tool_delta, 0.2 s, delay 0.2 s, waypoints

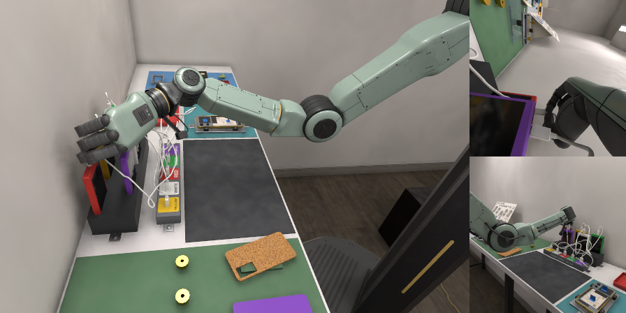R -271 342 420, -90 39 -20, 10 -26 -96, 0, tips 21 50 128, 26 62 130, 8 54 76, -14 52 68. Base. Camera 532, 5 61 79, 100 -9 0

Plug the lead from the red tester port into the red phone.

R500500501499500499500t503511494i501487492m500500501r500500500 B500500500
